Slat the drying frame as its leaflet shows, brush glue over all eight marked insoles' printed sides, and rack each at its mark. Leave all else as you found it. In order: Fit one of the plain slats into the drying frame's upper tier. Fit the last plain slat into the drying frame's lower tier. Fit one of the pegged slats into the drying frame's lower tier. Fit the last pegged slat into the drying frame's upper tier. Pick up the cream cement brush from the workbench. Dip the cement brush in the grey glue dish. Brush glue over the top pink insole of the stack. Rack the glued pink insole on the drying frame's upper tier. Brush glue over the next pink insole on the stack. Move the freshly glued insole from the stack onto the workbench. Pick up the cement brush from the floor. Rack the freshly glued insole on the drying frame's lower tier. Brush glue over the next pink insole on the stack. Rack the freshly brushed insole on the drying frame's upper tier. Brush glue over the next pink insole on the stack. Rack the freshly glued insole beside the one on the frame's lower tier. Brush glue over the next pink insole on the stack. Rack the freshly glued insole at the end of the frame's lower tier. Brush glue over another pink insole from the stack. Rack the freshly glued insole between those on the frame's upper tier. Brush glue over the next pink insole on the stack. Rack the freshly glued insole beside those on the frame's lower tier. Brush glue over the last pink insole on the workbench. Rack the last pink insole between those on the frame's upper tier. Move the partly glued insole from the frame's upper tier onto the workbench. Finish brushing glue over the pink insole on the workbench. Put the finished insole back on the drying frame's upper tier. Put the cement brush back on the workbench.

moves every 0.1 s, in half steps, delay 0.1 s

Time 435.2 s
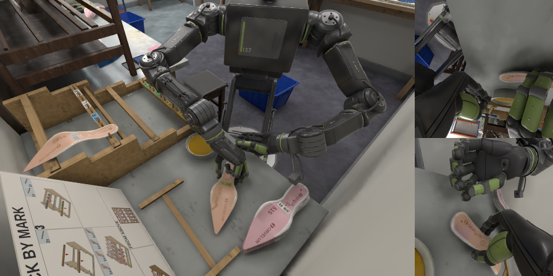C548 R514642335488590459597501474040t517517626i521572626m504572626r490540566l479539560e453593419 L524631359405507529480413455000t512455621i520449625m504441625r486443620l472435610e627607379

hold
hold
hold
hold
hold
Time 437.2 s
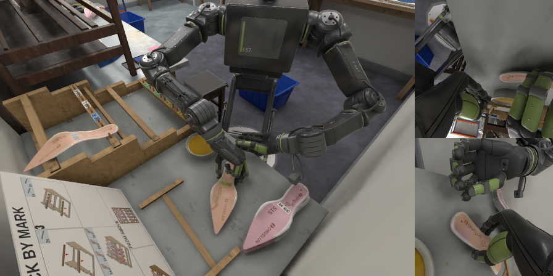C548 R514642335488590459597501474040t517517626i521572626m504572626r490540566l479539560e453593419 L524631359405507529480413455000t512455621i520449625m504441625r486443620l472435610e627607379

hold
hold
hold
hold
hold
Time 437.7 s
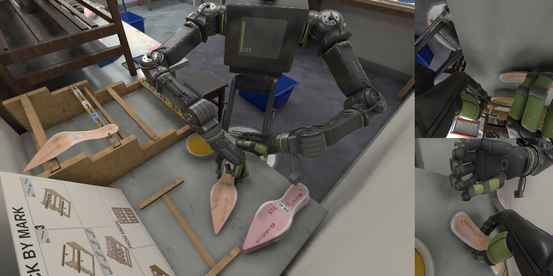C548 R514642335488590459597501474040t517517626i521572626m504572626r490540566l479539560e453593419 L524631359405507529480413455000t512455621i520449625m504441625r486443620l472435610e627607379

hold
hold
hold
hold
hold
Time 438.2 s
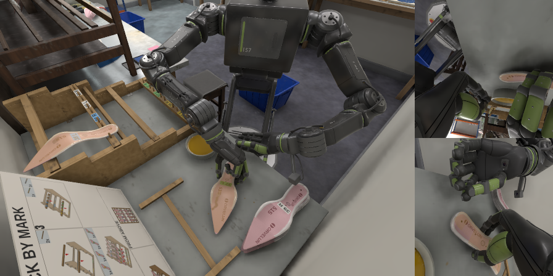C548 R514642335488590459597501474040t517517626i521572626m504572626r490540566l479539560e453593419 L524631359405507529480413455000t512455621i520449625m504441625r486443620l472435610e627607379

hold
hold
hold
hold
hold
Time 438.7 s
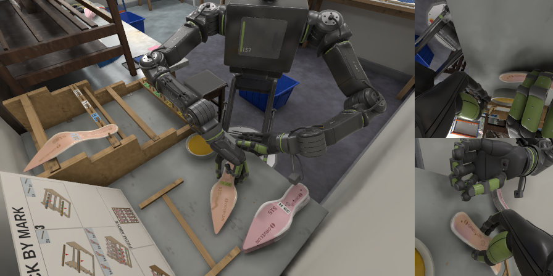C548 R514642335488590459597501474040t517517626i521572626m504572626r490540566l479539560e453593419 L524631359405507529480413455000t512455621i520449625m504441625r486443620l472435610e627607379

hold
hold
hold
hold
hold
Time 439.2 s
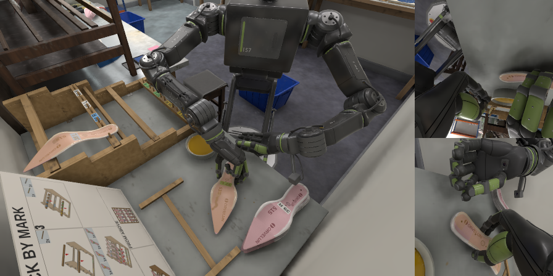C548 R514642335488590459597501474040t517517626i521572626m504572626r490540566l479539560e453593419 L524631359405507529480413455000t512455621i520449625m504441625r486443620l472435610e627607379

hold
hold
hold
hold
hold
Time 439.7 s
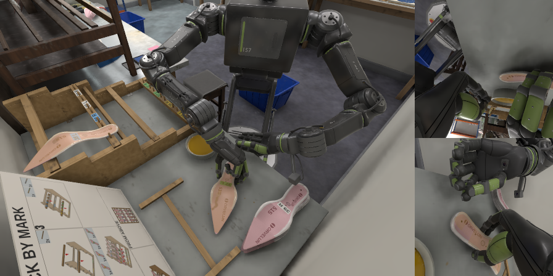C548 R514642335488590459597501474040t517517626i521572626m504572626r490540566l479539560e453593419 L524631359405507529480413455000t512455621i520449625m504441625r486443620l472435610e627607379

hold
hold
hold
hold
hold
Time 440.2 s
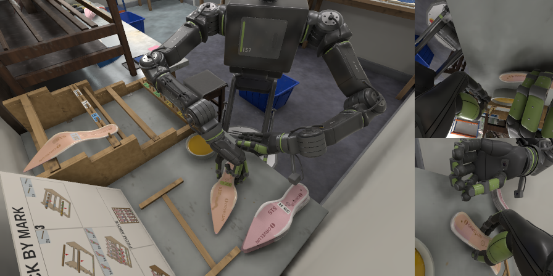C548 R514642335488590459597501474040t517517626i521572626m504572626r490540566l479539560e453593419 L524631359405507529480413455000t512455621i520449625m504441625r486443620l472435610e627607379

hold
hold
hold
hold
hold
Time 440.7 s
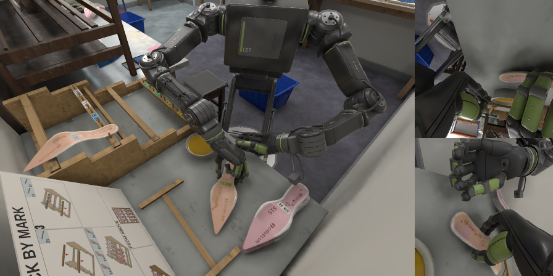C548 R514642335488590459597501474040t517517626i521572626m504572626r490540566l479539560e453593419 L524631359405507529480413455000t512455621i520449625m504441625r486443620l472435610e627607379

hold
hold
hold
hold
hold
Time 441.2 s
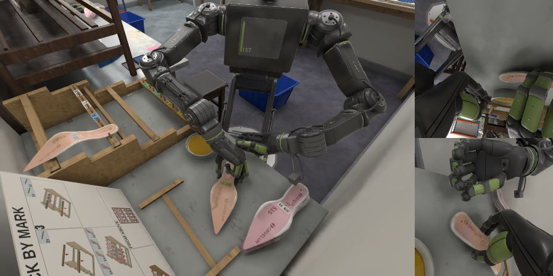C548 R514642335488590459597501474040t517517626i521572626m504572626r490540566l479539560e453593419 L524631359405507529480413455000t512455621i520449625m504441625r486443620l472435610e627607379

hold
hold
hold
hold
hold
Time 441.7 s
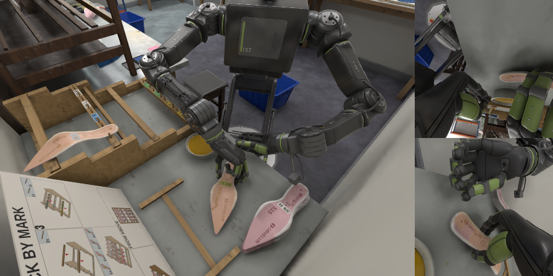C548 R514642335488590459597501474040t517517626i521572626m504572626r490540566l479539560e453593419 L524631359405507529480413455000t512455621i520449625m504441625r486443620l472435610e627607379

hold
hold
hold
hold
hold
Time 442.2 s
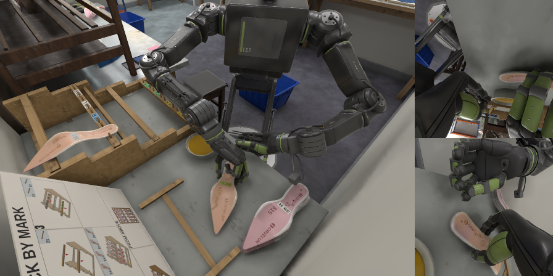C548 R514642335488590459597501474040t517517626i521572626m504572626r490540566l479539560e453593419 L524631359405507529480413455000t512455621i520449625m504441625r486443620l472435610e627607379

hold
hold
hold
hold
hold
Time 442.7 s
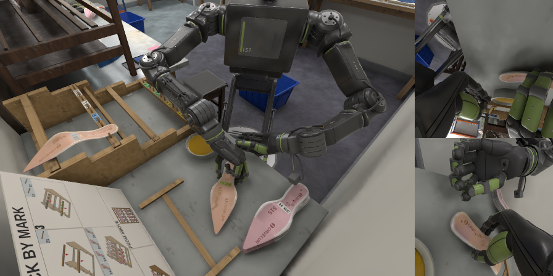C548 R514642335488590459597501474040t517517626i521572626m504572626r490540566l479539560e453593419 L524631359405507529480413455000t512455621i520449625m504441625r486443620l472435610e627607379

hold
hold
Rt497491499i500510500m500509500
Rt495482498i499512500
Rt495479498i499513500m501509500
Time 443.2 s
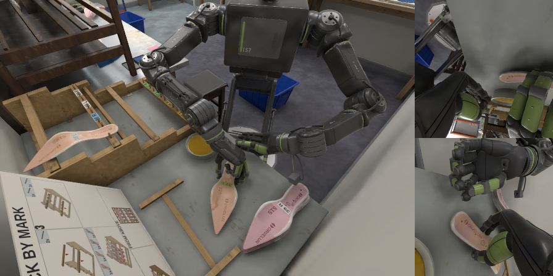C548 R514642335488590459597501474052t515511625i520578626m504578626r490540566l479539560e453593419 L524631359405507529480413455000t512455621i520449625m504441625r486443620l472435610e627607379

Rt497487498i500510499m500510499
Rt500503500i501503500m500505500
Rt501510501i501499500m499502500
Rt501511501i501497500
hold
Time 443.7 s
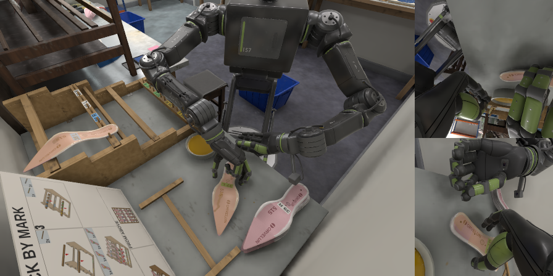C548 R514642335488590459597501474063t513507625i521585626m504585626r490540566l479539560e453592419 L524631359405507529480413455000t512455621i520449625m504441625r486443620l472435610e627607379

hold
hold
hold
R500472503 L516480522503496500500t503506502i500500499m500499500r501498501l500503500
R502442504 L534468543504492501500t503518504i500487501m500492501r501490502l500495500
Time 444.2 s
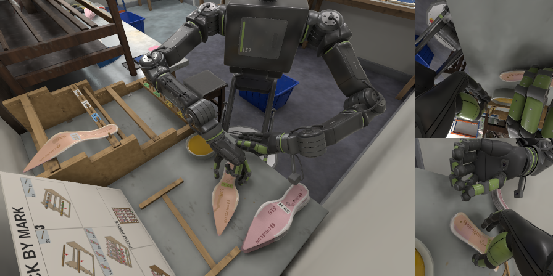C548 R513640335488590459597501474059t513510625i521584626m504585626r490540566l479539560e452592419 L525630361404506528481413454000t512456621i520449625m504441625r487442620l472436610e629607380

R509414505 L552480556510482501500
R519400509 L561502561517472502500i501486500
R533396510 L562516562519468503500
R543402511e518446479 L558522558519470503500
R548402512e523442477 L556526554520470501500i500499500
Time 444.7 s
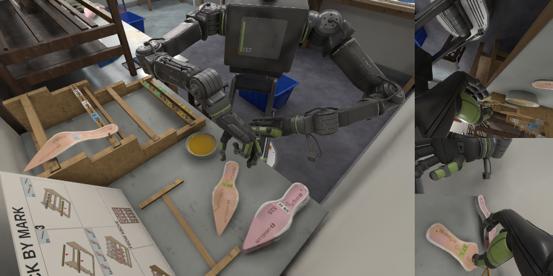C548 R520614336488590459597502474059t513510625i521584626m504585626r490540566l479539560e454579416 L540631376400502504496421439024t515473625i521433625m504434626r487433622l472430610e654608394

R548402515e527446478 L554530547520468501500
R549406516e533446478 L551538542520468501500
R551400515e537440479 L549540535519468503500
R546404514e536442483 L546550524519470503500
R546406514 L543558514519470503500
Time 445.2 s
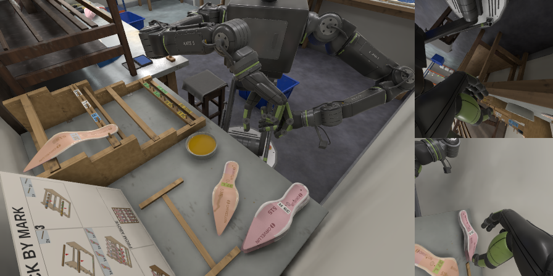C548 R534588339487590459596502474059t513510625i521584626m504585626r490540566l479539560e462564410 L554642384404501474519434428025t515473625i521433625m504434626r487433622l472430610e671604411

R546404514500498500500 L539564504517468502500
R548404515 L537572498518468500500
R548402515 L538574493520468501500
R548402515 L536574492519468503500
R548402515e562434501 L535576491519468503500
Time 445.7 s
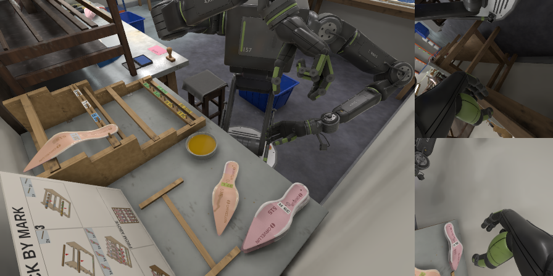C548 R547562342488590459597502474059t513510625i521584626m504585626r490540566l479539560e476548408 L565662382416507447543448426025t515473625i521433625m504434626r487433622l472430610e674608422

R548404515e566434507 L533576489519468503500
R545408515e570438511 L535576488518466500500
R541416514500500500500e569436521 L535576488518466500500
R530436511e554444523 L535574488519468503500
R519458509e535460520 L533574489519468503500
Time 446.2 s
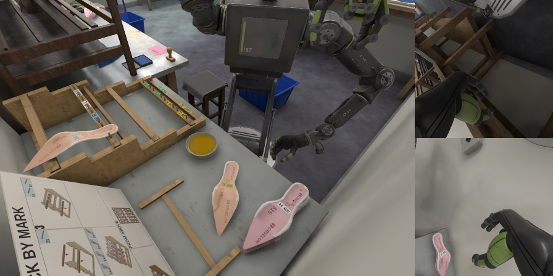C548 R559539345487591459597502474059t513510625i521584626m504585626r490540566l479539560e494531412 L576684378435516425566462435025t515473625i521433625m504434626r487433622l472430610e671620435

R509474505e524474515 L533576489518466500500
R506482502e518484510 L533576486518466500500
R503490503e512492505 L534574485519468503500
L534574485519468503500
L533574486520468501500
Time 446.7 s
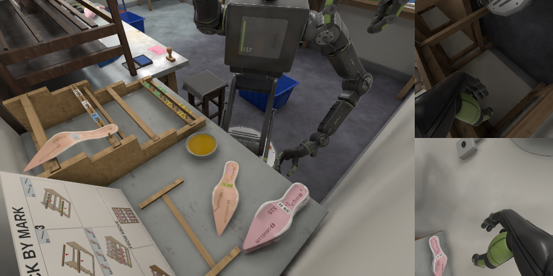C548 R561535346488590459597502474059t513510625i521584626m504585626r490540566l479539560e497527414 L586706374460530413584474452025t515473625i521433625m504434626r487433622l472430610e662631445

L532568488517470502500
L522550490513476501500
L514530493508484499500
L508518497506490500500
L506512500
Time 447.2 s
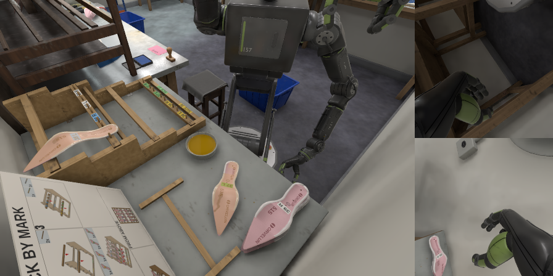C548 R561535346488590459597502474059t513510625i521584626m504585626r490540566l479539560e497527414 L593719371477540411592480467025t515473625i521433625m504434626r487433622l472430610e655637448

L503504500502498501500
hold
hold
hold
hold
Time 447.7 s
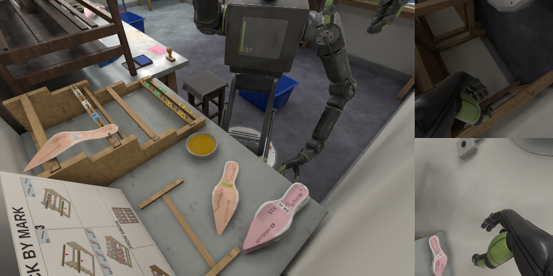C548 R561535346488590459597502474059t513510625i521584626m504585626r490540566l479539560e497527414 L593720371477540411593481468025t515473625i521433625m504434626r487433622l472430610e655638447

R496498502
hold
L497498500
hold
hold
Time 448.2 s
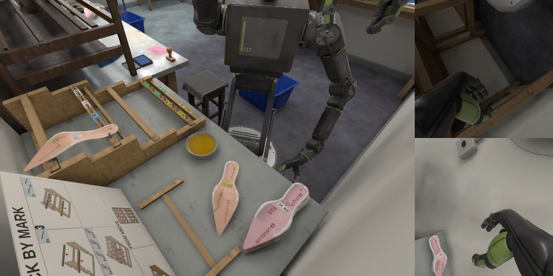C548 R561535346488590459597502474059t513510625i521584626m504585626r490540566l479539560e497527414 L593720371477540411593481468025t515473625i521433625m504434626r487433622l472430610e655638447

hold
hold
hold
B498500496
B494499487
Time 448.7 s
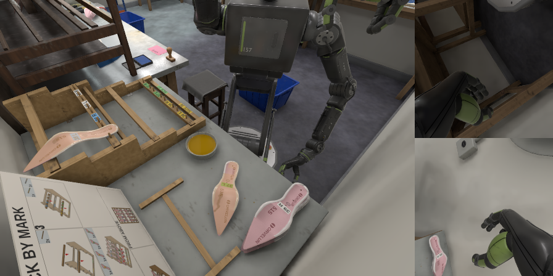C548 R560535346487590459597502474059t513510625i521584626m504585626r490540566l479539560e497527415 L593720371477540411593481467025t515473625i521433625m504434626r487433622l472430610e655638447

B490498476
L500496503 B486497466
B481496456
B477495447
R499496504 B474495441
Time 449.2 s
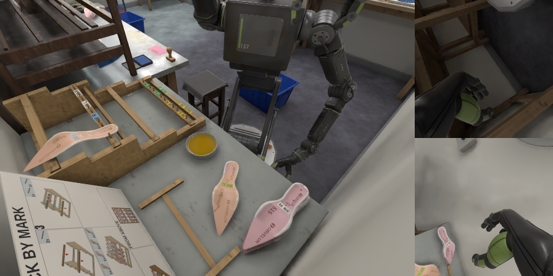C548 R543535355482590461592502461059t513510625i521584626m504585626r490540566l479539560e490527433 L579720376465540416587481454025t515473625i521433625m504434626r487433622l472430610e651638443

B471495434
B468495428
B467495424
B466495423
B466495422
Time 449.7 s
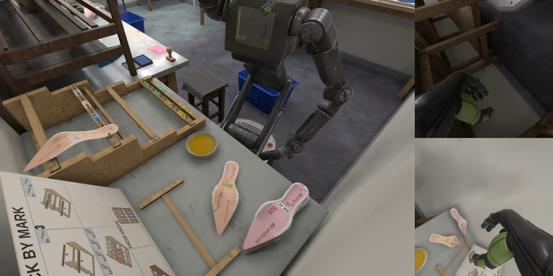C548 R515535381472590468578502437059t513510625i521584626m504585626r490540566l479539560e486527470 L555720391443540428571481433025t515473625i521433625m504434626r487433622l472430610e642638436

B466495422
B467495425
B469495429
B471495434
B474495439
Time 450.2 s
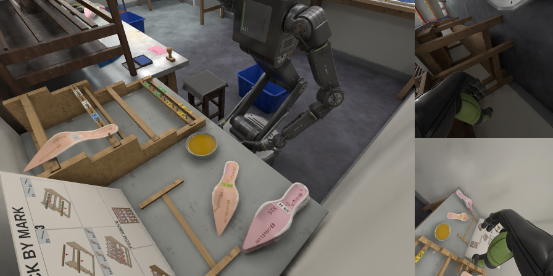C548 R495535414464590477557502418059t513510625i521584626m504585626r490540566l479539560e491527507 L536720413425540447550481415025t515473625i521433625m504434626r487433622l472430610e632638431

B477496447
B481497456
B485497466
B490498477
B495499487
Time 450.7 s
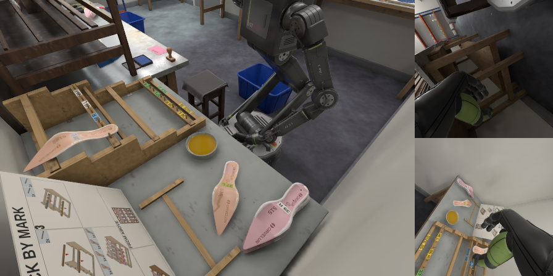C548 R488535434461590482544502410059t513510625i521584626m504585626r490540566l479539560e498527527 L528719426418540459536481409025t515473625i521433625m504434626r487433622l472430610e626638430

hold
hold
hold
hold
hold
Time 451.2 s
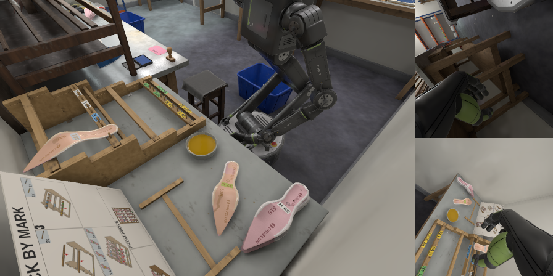C548 R487535434461590483543502410059t513510625i521584626m504585626r490540566l479539560e498527528 L527720427418540460536481408025t515473625i521433625m504434626r487433622l472430610e625638429

hold
hold
hold
L500498500502498501500
L500496500504496501500
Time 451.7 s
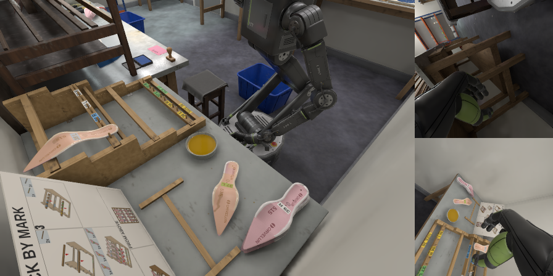C548 R487535434461590483543502410059t513510625i521584626m504585626r490540566l479539560e498527528 L528720427418540460536482409025t515473625i521433625m504434626r487433622l472430610e626638430

L500492500509492502500
L497490497513490503500
L497488497517486504500e500498497
L497486495522482506500
L497484492524480505500
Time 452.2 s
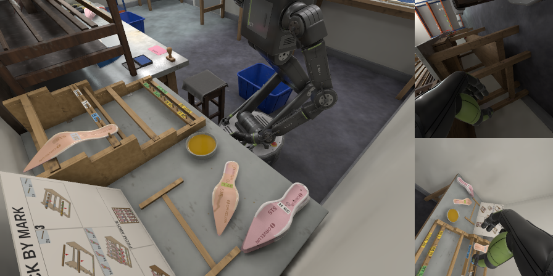C548 R487535434461590483543502410059t513510625i521584626m504585626r490540566l479539560e498527528 L527717426421544456547496412025t515473625i521433625m504434626r487433622l472430610e626638430

L496482489527478508500e505500504
L499482486530474511500e504500501
L500480482533470510500e506500505
L503480476535468512500e509500508
L502480470536464513500e506502508
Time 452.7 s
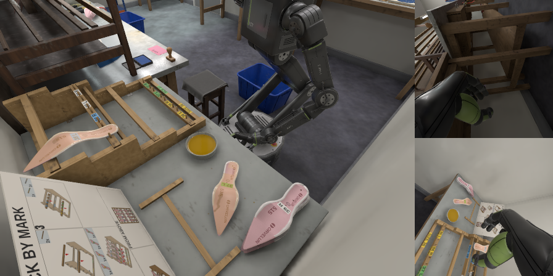C548 R487535434461590483543502410059t513510625i521584626m504585626r490540566l479539560e498527528 L527713420429551451566526430025t515473625i521433625m504434626r487433622l472430610e628638432

L506482466538462514500e508502509
L510482461539458516500e508500509
L517486454541456514500e511500509
L522488450541454517500e511500509
L529494448541452517500e509500511
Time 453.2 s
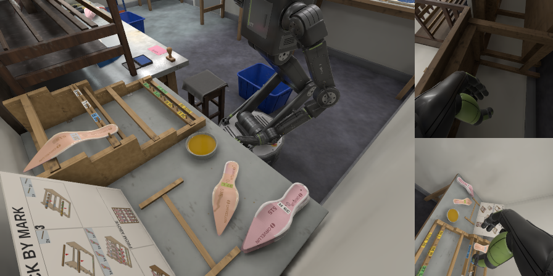C548 R487535435461590483543502410059t513510625i521584626m504585626r490540566l479539560e498527527 L531710408441562447580555476025t515473625i521433625m504434626r487433622l472430610e630638434

L536500447539450516500e509498511
L543504447539448516500e509500511
L550510448538446514500e511500512
L558514452539444513500e511500512
L561520458538444512500e509498511
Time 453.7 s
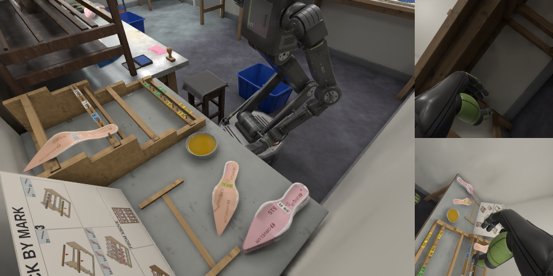C548 R487535435461590483543502410059t513510625i521584626m504585626r490540566l479539560e498527528 L544712394458575449567564538025t515473625i521433625m504434626r487433622l472430610e633637436

L567524463535446512500e509500511
L570528471533446510500e509500511
L571532480533448508500e509500508
L571532488532450506500e509498508
L572534494532450506500e508498509
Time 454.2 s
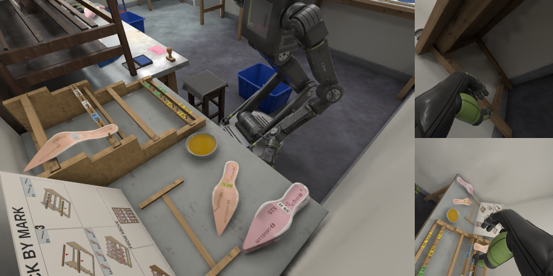C548 R487535435461590483543502410059t513510625i521584626m504585626r490540566l479539560e498527528 L564721387474587458530549582025t515473625i521433625m504434626r487433622l472430610e636637439

L568534501529452507500e506498508
L564532508526456504500e506500508
L559530514526460501500e508498507
L554526518524462503500e506498505
L548524518523466501500e505498504
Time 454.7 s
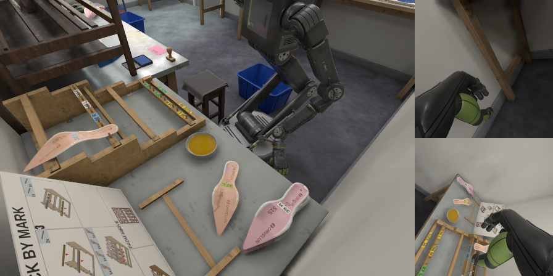C548 R487535435461590483543502410059t513510625i521584626m504585626r490540566l479539560e498527528 L582731389484595473491526596025t515473625i521433625m504434626r487433622l472430610e638636441

L541520520518470500500e505498504
L535516520516474500500e503500503
L528514519514478499500e503498503
L522510517513484501500e503498503
L516506512508488499500e502498501
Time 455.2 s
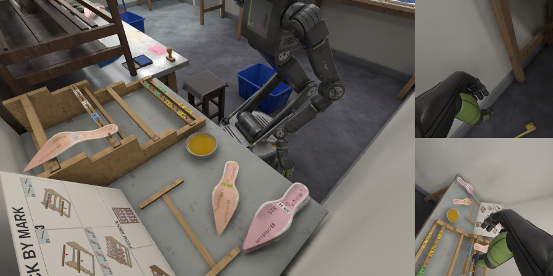C548 R487535435461590483543502410059t513510625i521584626m504585626r490540566l479539560e498527528 L591736395488598485469511594025t515473625i521433625m504434626r487433622l472430610e639636442

L511504509506492500500
hold
hold
hold
hold
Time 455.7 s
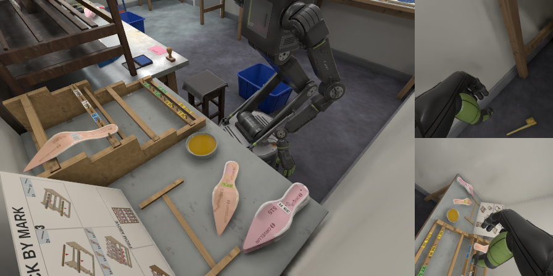C548 R487535435461590483543502410059t513510625i521584626m504585626r490540566l479539560e498527528 L593737396488598487465508593025t515473625i521433625m504434626r487433622l472430610e639636442

hold
hold
hold
hold
hold
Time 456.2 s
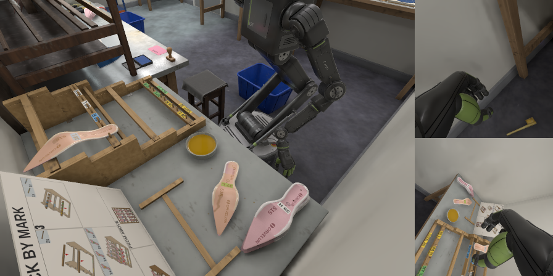C548 R487535435461590483543502410059t513510625i521584626m504585626r490540566l479539560e498527528 L593737396488598487465508593025t515473625i521433625m504434626r487433622l472430610e639636442

hold
hold
hold
hold
hold
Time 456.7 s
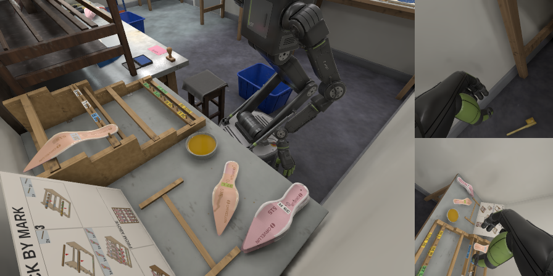C548 R487535435461590483543502410059t513510625i521584626m504585626r490540566l479539560e498527528 L593737396488598487465508593025t515473625i521433625m504434626r487433622l472430610e639636442

hold
hold
hold
hold
hold
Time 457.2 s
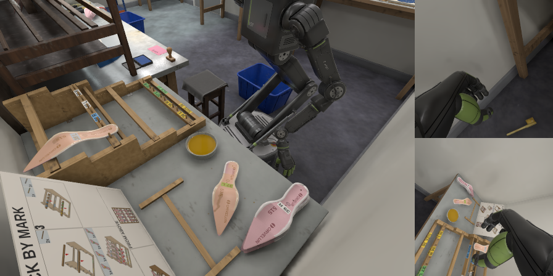C548 R487535435461590483543502410059t513510625i521584626m504585626r490540566l479539560e498527528 L593737396488598487465508593025t515473625i521433625m504434626r487433622l472430610e639636442

hold
hold
hold
hold
hold
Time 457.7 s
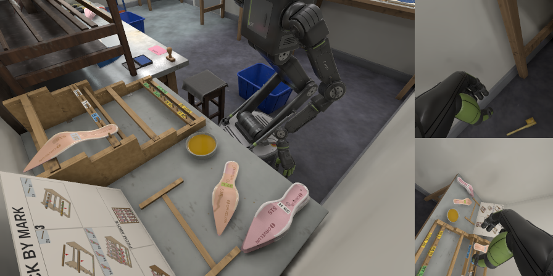C548 R487535435461590483543502410059t513510625i521584626m504585626r490540566l479539560e498527528 L593737396488598487465508593025t515473625i521433625m504434626r487433622l472430610e639636442

hold
hold
hold
hold
hold
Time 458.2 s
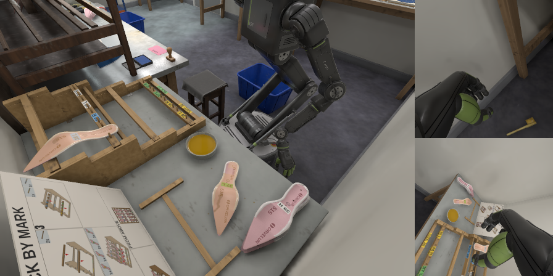C548 R487535435461590483543502410059t513510625i521584626m504585626r490540566l479539560e498527528 L593737396488598487465508593025t515473625i521433625m504434626r487433622l472430610e639636442

hold
hold
hold
hold
hold
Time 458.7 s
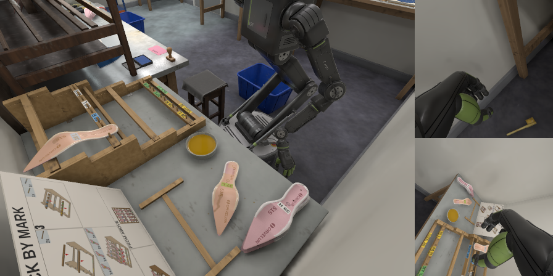C548 R487535435461590483543502410059t513510625i521584626m504585626r490540566l479539560e498527528 L593737396488598487465508593025t515473625i521433625m504434626r487433622l472430610e639636442

hold
R500500503 L500500500
R500506503e503510497 L500506500e498510499
R497516503e503518497 L499514502e501518498
R499524502e503526497 L499522502e501526498
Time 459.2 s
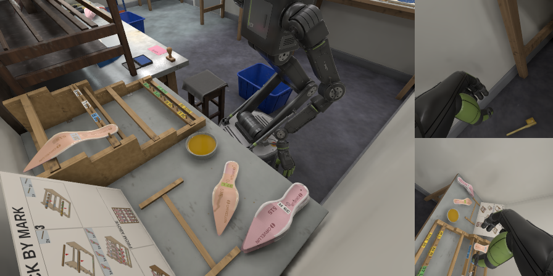C548 R487537435461590483543502410059t513510625i521584626m504585626r490540566l479539560e498529528 L593739396488598487465508593025t515473625i521433625m504434626r487433622l472430610e639638442

R500528503e503532497 L500528500e501532498
R500538503e501538498 L500536500e500540500
R499546502e500544500 L500544500e497544500
R499550502e496546502 L499550502e493548502
R497548503e496546502 L499546502e494546500
